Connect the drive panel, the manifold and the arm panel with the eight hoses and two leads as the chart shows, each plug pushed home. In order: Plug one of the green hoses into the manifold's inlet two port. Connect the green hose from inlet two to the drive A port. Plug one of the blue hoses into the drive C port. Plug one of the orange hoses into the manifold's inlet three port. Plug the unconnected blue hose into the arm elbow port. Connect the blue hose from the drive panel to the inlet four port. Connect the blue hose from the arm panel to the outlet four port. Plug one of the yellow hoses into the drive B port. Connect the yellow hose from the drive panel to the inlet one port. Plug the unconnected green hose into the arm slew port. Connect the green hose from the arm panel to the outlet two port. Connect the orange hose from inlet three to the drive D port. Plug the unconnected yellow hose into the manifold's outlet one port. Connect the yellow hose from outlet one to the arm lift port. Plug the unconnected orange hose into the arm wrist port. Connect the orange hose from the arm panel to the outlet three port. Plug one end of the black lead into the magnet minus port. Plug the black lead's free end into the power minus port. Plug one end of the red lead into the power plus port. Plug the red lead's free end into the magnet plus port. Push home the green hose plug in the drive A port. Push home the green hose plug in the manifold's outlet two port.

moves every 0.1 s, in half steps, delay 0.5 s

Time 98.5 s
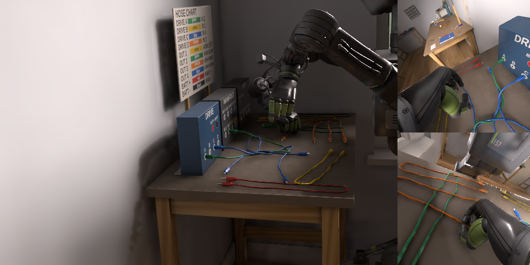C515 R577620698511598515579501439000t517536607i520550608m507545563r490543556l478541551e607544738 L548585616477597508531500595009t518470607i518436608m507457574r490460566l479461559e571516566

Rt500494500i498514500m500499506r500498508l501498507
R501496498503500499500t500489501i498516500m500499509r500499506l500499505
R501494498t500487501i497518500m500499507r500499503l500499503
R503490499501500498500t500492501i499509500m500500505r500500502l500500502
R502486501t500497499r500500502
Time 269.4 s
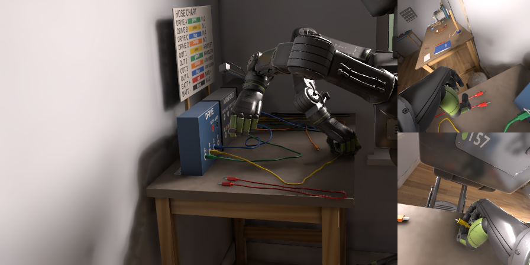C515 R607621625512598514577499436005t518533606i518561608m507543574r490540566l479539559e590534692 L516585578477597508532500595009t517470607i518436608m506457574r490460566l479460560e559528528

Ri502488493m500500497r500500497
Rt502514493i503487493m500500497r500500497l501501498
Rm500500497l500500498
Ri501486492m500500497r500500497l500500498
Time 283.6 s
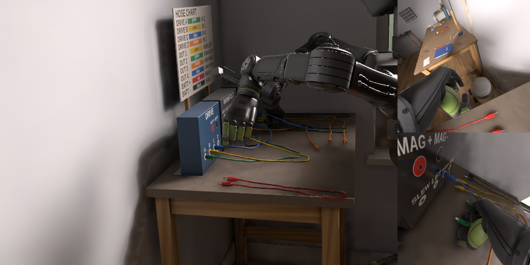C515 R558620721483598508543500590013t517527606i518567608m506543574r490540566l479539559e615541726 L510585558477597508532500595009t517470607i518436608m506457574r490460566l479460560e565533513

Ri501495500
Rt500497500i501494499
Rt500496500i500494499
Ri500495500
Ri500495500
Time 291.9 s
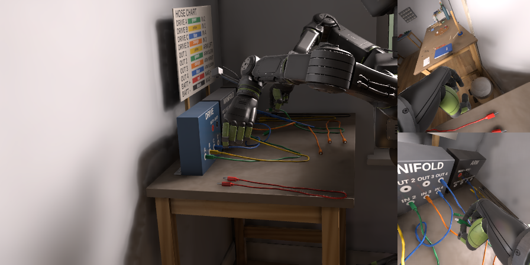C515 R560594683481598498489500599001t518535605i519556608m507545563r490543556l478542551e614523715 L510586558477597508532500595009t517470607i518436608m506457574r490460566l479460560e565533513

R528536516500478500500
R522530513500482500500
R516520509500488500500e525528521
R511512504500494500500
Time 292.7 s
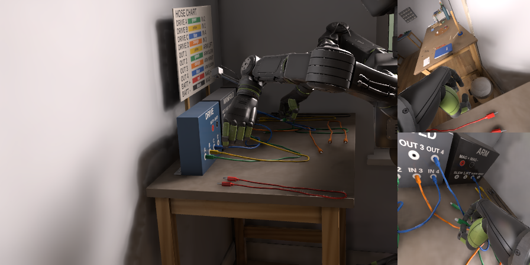C515 R574607694483598493461500592001t518535605i519556607m507545563r490543556l478542551e633533732 L510585558477597508532500595009t517470607i518436608m506457574r490460566l479460560e565533513

hold
hold
hold
R499500495499492502500
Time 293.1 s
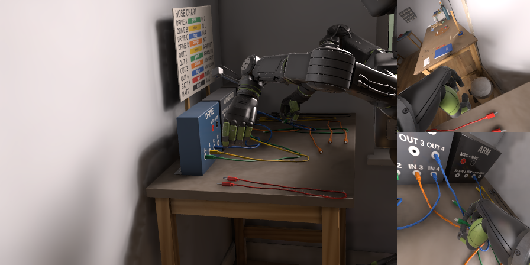C515 R574608694483598492459500591001t518535606i519556608m507545563r490543556l478542551e634536733 L510585558477597508532500595009t517470607i518436608m506457574r490460566l479460560e565533513

R496504486499480502500
R495510474500466500500e506526510
R491514464500456500500e506534513
R488518461500454500500e502524508
R489520459499454502500e497514501
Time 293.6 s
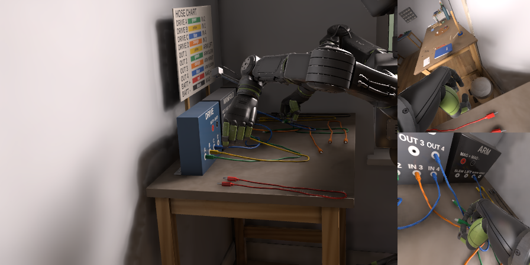C515 R574608694483598492459500591001t518535606i519556608m507545563r490543556l478542551e634536733 L510585558477597507532500595009t517470607i518436608m506457574r490460566l479460560e565533513

R491524460499460502500e494512503
R494526464500468500500
R493526473500476500500
R495524481499484502500
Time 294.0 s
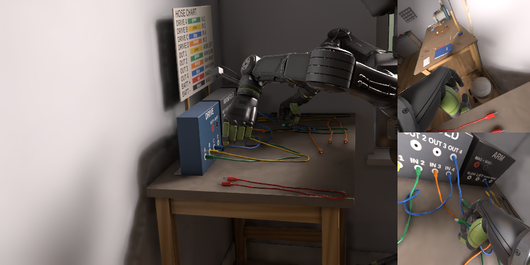C515 R573610689485598489439500580001t518535606i519556608m507545563r490543556l478542551e635540735 L510585558477597508532500595009t517470607i518436608m506457574r490460566l479460560e565533513

R499518490499492502500
R500512496e496518502
hold
hold
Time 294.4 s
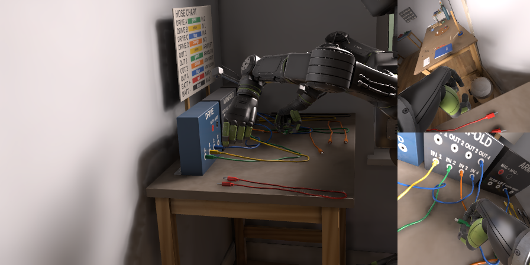C515 R570616680489598485419500558001t518535606i519556608m507545563r490543556l478542551e633543735 L510585558477597507532500595009t517470607i518436608m506457574r490460566l479460560e565533513

R502498501
hold
hold
R503498499501500498500t501509496i501490495
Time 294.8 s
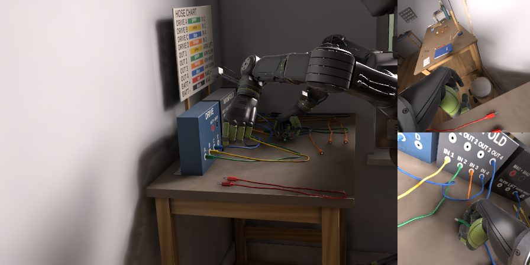C515 R569620678490598484414500552001t518535606i519556608m507545563r490543556l478542551e631546735 L510586558477597507532500595009t517470607i518436608m506457574r490460566l479460560e565533513

Rt500502499i500498499
Rt500498500i500501500
R500498500499500502500t500496501i500504500
R500496500t500492500i500509499m500499502r500499501l500499501
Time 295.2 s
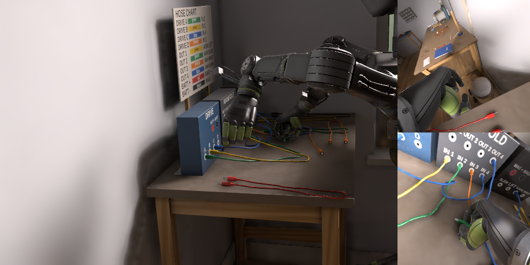C515 R569620678490598484415500552001t518535606i519556608m507545563r490543556l478542551e631547735 L510585558477597508532500595009t517470607i518436608m506457574r490460566l479460560e565534513

R503492499t500491501i499511499m500499505r500500503l500500503
R503482499t500495500i499507500m500500506r500499504l500499504
R502474501t500499500i499502500m500500506r500499503l501497504
R500468500t500502500m500500506r500497504l501498505
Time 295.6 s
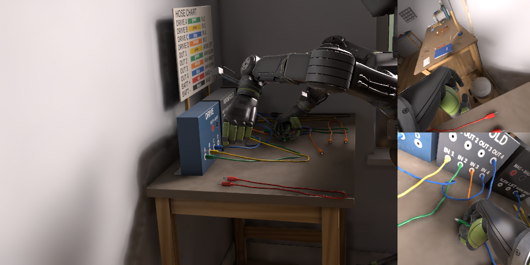C515 R569620678490598484415500552003t517534606i518558608m507545563r490543556l478542551e631546735 L510585558477597508532500595009t517470607i518436608m506457574r490460566l479460560e565534513

R500468500m500499505r500498504l500500503
R502478501t500501500l500500503
Rr500500502
Rr500500502
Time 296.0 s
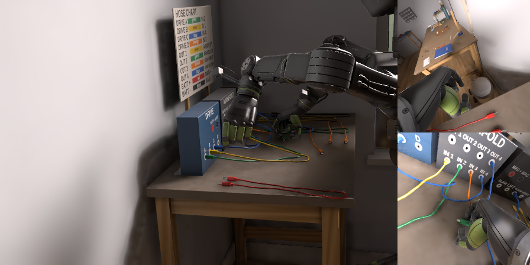C515 R569618678490598484414500552016t517525607i518568607m507545568r490542559l478541554e632546735 L510585558477597507532500595009t517470607i518436608m506457574r490460566l479460560e565534513

Rr500500502l501500501
R500496500
R501484503500504500500
R501468510500510500500
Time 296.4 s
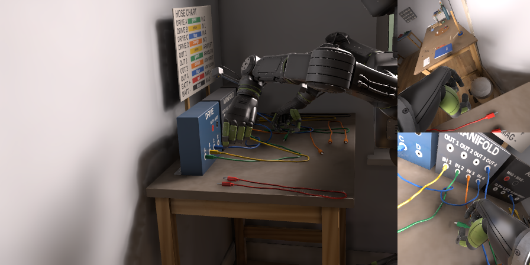C515 R569613678490598484414500552013t517527606i517567607m507544574r490540564l478539558e634543735 L510585558477597508532500595009t517470607i518436608m506457574r490460566l479460560e565534513

R501446517500520500500
R501428526500528500500
R501422531500534500500e517456491
R500428532500540500500
R499450537500544500500
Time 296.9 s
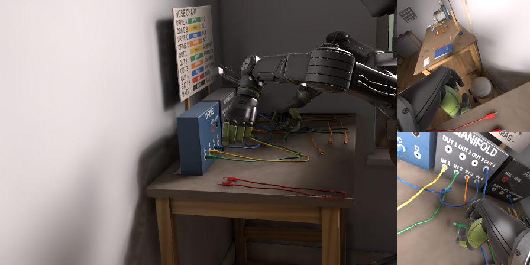C515 R569611678490598484416500554013t517527606i517567607m507544574r490540566l479539560e634542735 L510585558477597507532500595009t517470607i518436608m506457574r490460566l479460560e565534513

R499474541500548500500
R499488546501552498500
R500496547501554498500
R500504547501554498500e478490487
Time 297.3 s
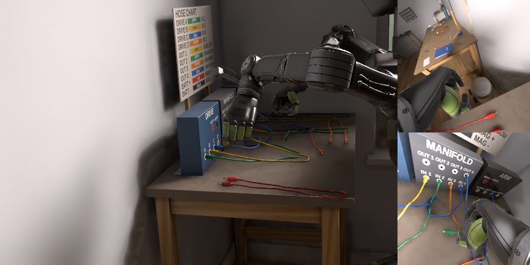C515 R569596684486598486430500571013t517527606i517567607m507544574r490540566l479539560e638536734 L510585558477597507532500595009t517470607i518436608m506457574r490460566l479460560e565533513

R500514544502550501500
R499528537502546501500
R500544532500540500500
R501554531501536498500
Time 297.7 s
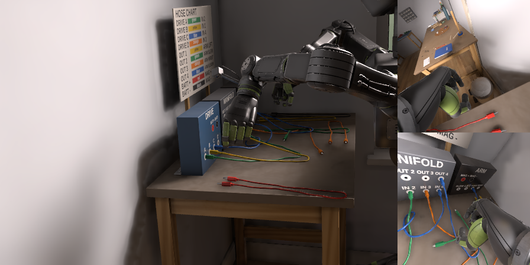C515 R569591694483598492461501592013t517527606i517567607m507544574r490540566l479539560e636531732 L510585558477597507532500595009t517470607i518436608m506457574r490460566l479460560e565533513

R502556529502532501500
R501542522502522501500
R502528513500514500500
R502512504500508500500
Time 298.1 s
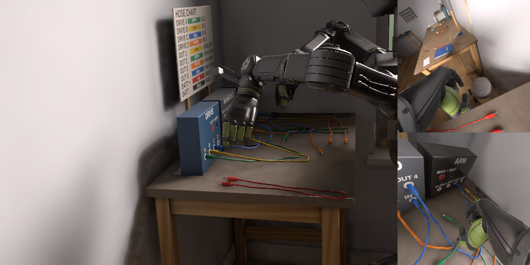C515 R568596703481598499496501600013t517527606i517567607m507544574r490540566l479539560e631531730 L510585558477597508532500595009t517470607i518436608m506457574r490460566l479460560e565534513

R502502501
hold
hold
hold
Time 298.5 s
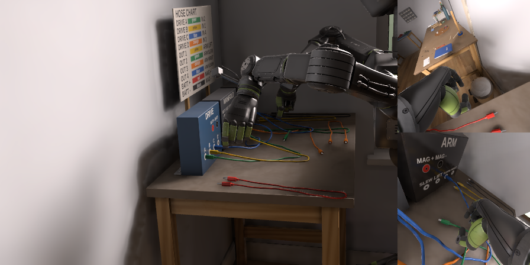C515 R568606709481598503517500599013t517527606i517567607m507544574r490540566l479539560e626536730 L510585558477597507532500595009t517470607i518436608m506457574r490460566l479460560e565534513

R490508501500498500500
R477520503
R464532506500498500500e470510487
R456538507500496500500
R470538503
R487532502
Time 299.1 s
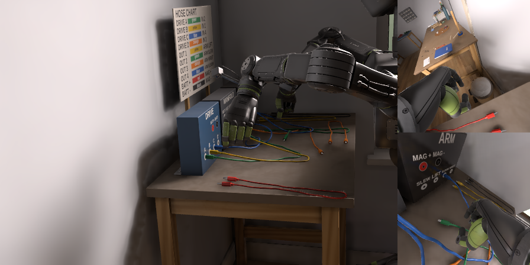C515 R568607709481598504519500598013t517527606i517567607m507544574r490540566l479539560e625537730 L510585558477597508532500595009t517470607i518436608m506457574r490460566l479460560e565534513

R497524501
R500516500
hold
hold
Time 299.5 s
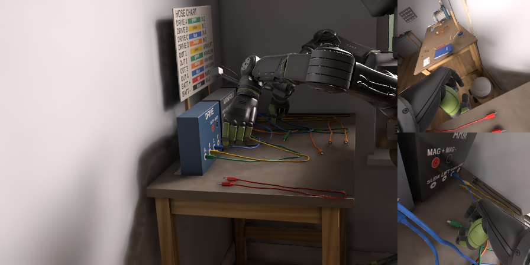C515 R560614710482598503517500598013t517527606i517567607m507544574r490540566l479539560e619540727 L510586558477597507532500595009t517470607i518436608m506457574r490460566l479460560e565534513

hold
Rt500505500i500495500
hold
hold
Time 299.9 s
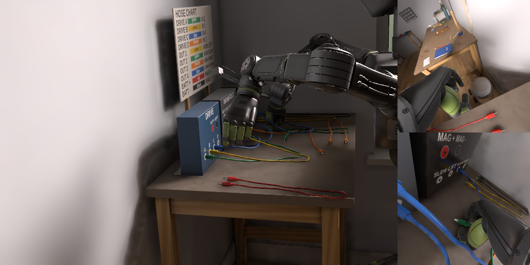C515 R558620710482598503517500599013t517527606i517567607m507544574r490540566l479539560e616543727 L510585558477597507532500595009t517470607i518436608m506457574r490460566l479460560e565534513

Ri500495500
Rt500501500
Rt500497500i500495500
Rt500496500i501495500
Ri501495500
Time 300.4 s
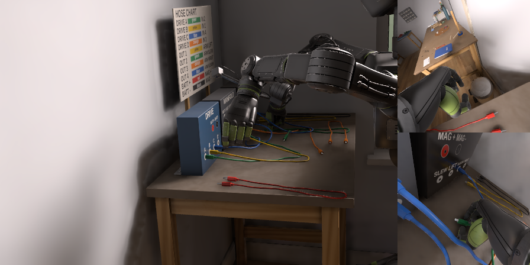C515 R558620710481598503517500599008t517530606i518564608m507544574r490540566l479539560e616543727 L510585558477597508532500595009t517470607i518436608m506457574r490460566l479460560e565534513

Ri500495500
Ri500495500
Rt501506498i501496497m500500499r500500499l500500499
Rt501512495i502492493m500500497r500500497l500500497
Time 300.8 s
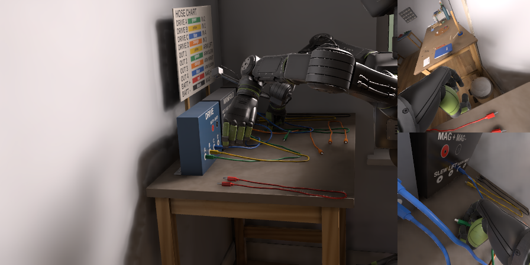C515 R558620710481598503517500599005t517532606i518559608m507544574r490540566l479539560e616543727 L510585558477597508532500595009t517470607i518436608m506457574r490460566l479460560e565534513

Rt502517492i503488490
Rt501514493m500500497r500500497
Rt501514493i503485491m500500497r500500497l501501498
Rt501513493m500500497l501501498
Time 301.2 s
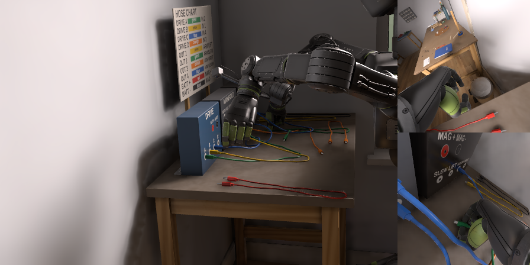C515 R558620710482598503517500599006t517528607i519554608m507544574r490540566l479539560e616543727 L510585558477597508532500595009t517470607i518436608m506457574r490460566l479460560e565534513

Rm500500497r500500497l501501498
Ri503484490m500500497r500500497l500500498
hold
Rm500500497r500501498l500500498
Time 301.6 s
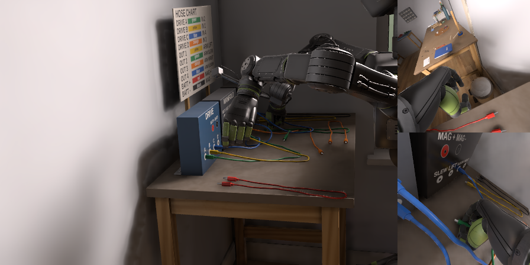C515 R558620710482598503517500599001t518533606i519555607m507544571r490540563l479539557e616543727 L510585558477597508532500595009t517470607i518436608m506457574r490460566l479460560e565534513

hold
hold
Rt501509496i502489494
R502498501499500497500t500502499i500497499m500500501
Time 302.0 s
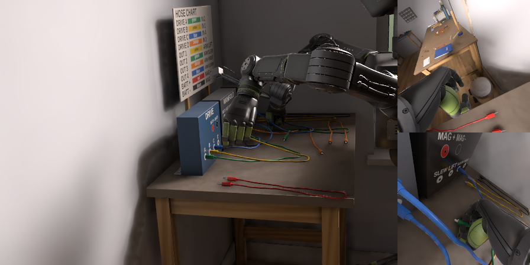C515 R558620710481598503517500599001t518534606i519555608m507544567r490540559l479540554e616543727 L510585558477597508532500595009t517470607i518436608m506457574r490460566l479460560e565534513

Rt500498500i500501500r500499500l500500501
R503500499501500503500t500496501i500503500
Rt500494501i500507499m500500501r500500501
R502500501i500508499m500500505r500500503l500499503
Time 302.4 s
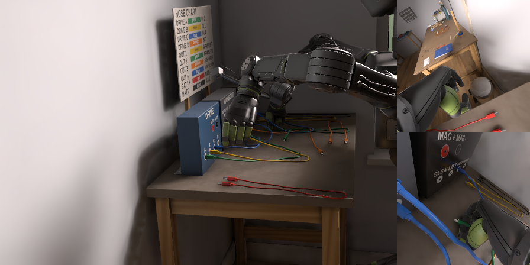C515 R558620710481598503517500599001t518534606i519555608m507544564r490541558l479540553e616543727 L510585558477597508532500595009t517470607i518436608m506457574r490460566l479460560e565534513

Rt499496500i499505499m500500506r500499504l500499504
Rt499498499m499500506r500500506
Rm499500504l501500504
Rt500501499i500499500m500500503r499501503l501500502
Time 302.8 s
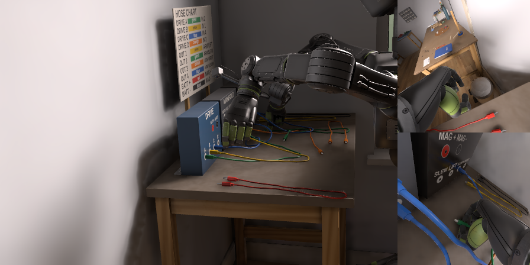C515 R558620710482598503517500599004t518531607i518557609m507544565r491540558l478540553e616543727 L510585558477597508532500595009t517470607i518436608m506457574r490460566l479460560e565534513

Rt500504499m500500502l500500502
Rt500505500i500495500r500500501l500500501
Rt500505500m500500501r500500501
Ri500495500
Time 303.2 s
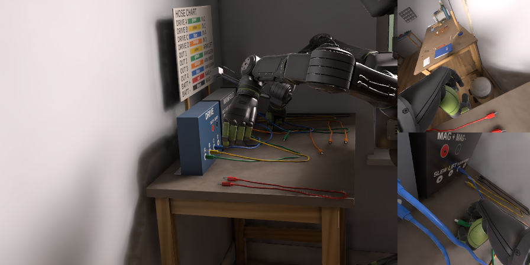C515 R558620710481598503517500599012t517527607i518564608m507544571r491539562l478539557e616543727 L510585558477597508532500595009t517470607i518436608m506457574r490460566l479460560e565534513

Rt500503500i500495500
Ri500495500
Rt500500499i500498499
Rt501506496i501494495m500500498r500500498l500500498
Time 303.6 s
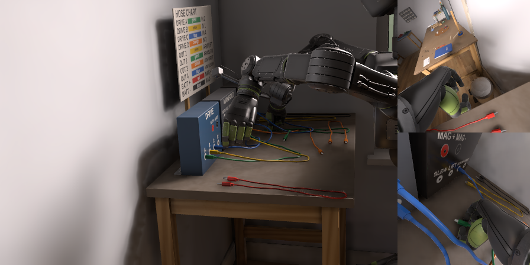C515 R558620710481598503517500599008t517530606i518562608m506543574r490540565l478539559e616543727 L510585558477597508532500595009t517470607i518436608m506457574r490460566l479460560e565534513

Rt502512493i503489492m500500497r500500497
Rt502514493i503488492m500500497l501500497
Rt502513494i502486493m500500497r500500497
Rt502514494m500500497r500500497l501501497
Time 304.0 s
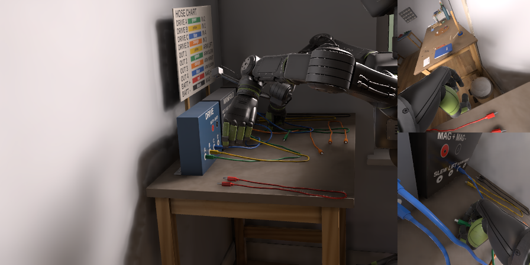C515 R558620710481598503517500599003t517533607i518558609m506543574r490540566l479539560e616543727 L510585558477597508532500595009t517470607i518436608m506457574r490460566l479460560e565534513

Rm500500497
Rt502514493m500500497r500500497l500500498
Rt502514492i503487491m500500497l500500498
R503494499m500500497r500501497l500500498
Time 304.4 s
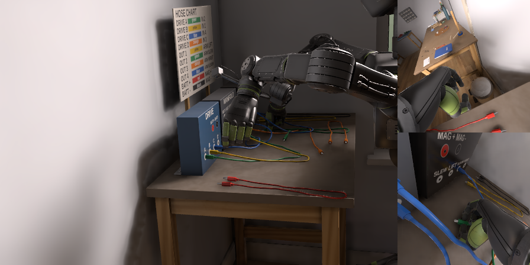C515 R558620710481598503517500599000t517535605i522556607m506543571r490540563l479539558e616543727 L510585558477597508532500595009t517470607i518436608m506457574r490460566l479460560e565534513

R502486501
R501476503500502500500m500501497r500501498l500501498
R500468512497508501500
R497464528496518502500
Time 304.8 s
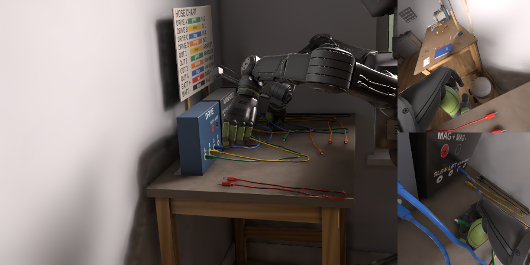C515 R558620710481598503517500599000t518534606i519556608m507543568r490540560l479540555e616543727 L510585558477597508532500595009t517470607i518436608m506457574r490460566l479460560e565534513

R493466540496526502500m500501499r499501499l500501499
R485472542495530504500
R481478535496526502500
R485486521497514501500r500502499
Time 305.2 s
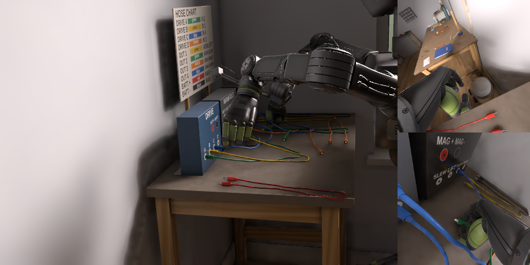C515 R558618710481598503517500599000t518535606i519556607m507544565r490541557l479540552e617542727 L510585558477597508532500595009t517470607i518436608m506457574r490460566l479460560e565534513

R492492509499506502500
R498496503
hold
hold
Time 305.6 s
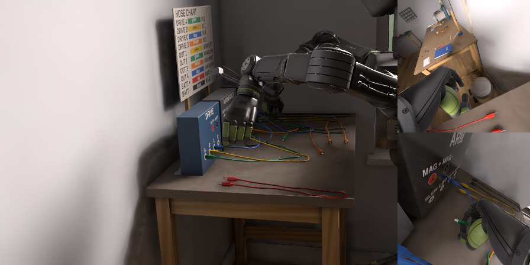C515 R556611718480598503534504594001t518535606i519556607m507545563r490542556l478542551e619540728 L510585558477597508532500595009t517470607i518436608m506457574r490460566l479460560e565534513

hold
hold
hold
hold
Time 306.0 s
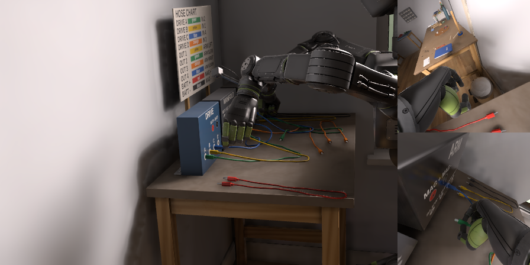C515 R554609721479598503541506591001t518535606i519556607m507545562r490543555l478542551e618540727 L510585558477597507532500595009t517470607i518436608m506457574r490460566l479460560e565534513

hold
R488498505
R472498509
R460498513
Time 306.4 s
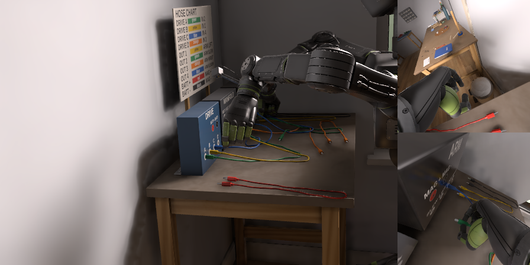C515 R553610721479598503541505591001t518535606i519556607m507545562r490543555l478542551e618540727 L510585558477597508532500595009t517470607i518436608m506457574r490460566l479460560e565534513

R457500514502500501500
R462498513
R471498510
R479498508e484500488
R487498506e489498491
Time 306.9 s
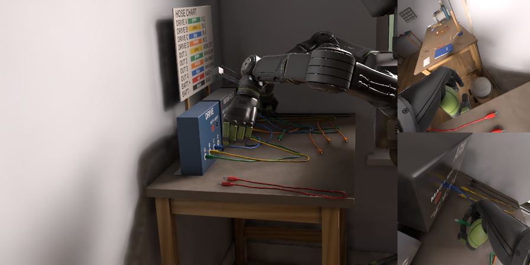C515 R550609722479598503541506591001t518535606i519556607m507545562r490543555l478542551e616541726 L510585558477597507532500595009t517470607i518436608m506457574r490460566l479460560e565534513

R491496504e492498493
R492498502
R492498502
R494498503
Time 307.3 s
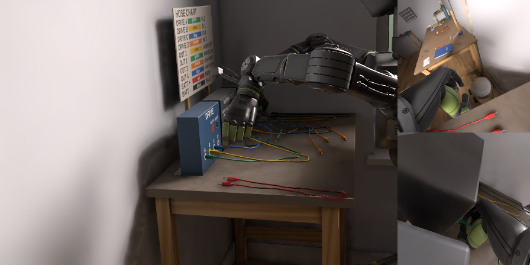C515 R542610724479598504541505591001t518535606i519556607m507545562r490543555l478542551e611542723 L510586558477597507532500595009t517470607i518436608m506457574r490460566l479460560e565534513

hold
hold
hold
R496496500
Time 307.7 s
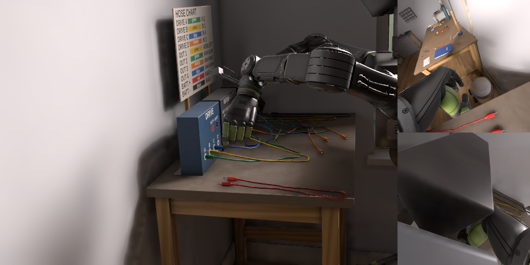C515 R539610725479598504541505591001t517535606i519556607m507545562r490543555l478542551e609542721 L510585558477597508532500595009t517470607i518436608m506457574r490460566l479460560e565533513

R493496500
R490496501
R490498501
hold
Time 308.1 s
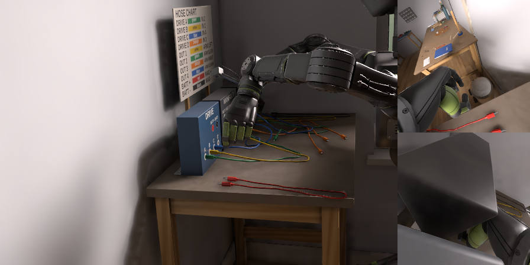C515 R539610726479598504541505591001t517535605i519556607m507545562r490543555l478542551e609542721 L510585558477597508532500595009t517470607i518436608m506457574r490460566l479460560e565533513

hold
hold
hold
R495496501
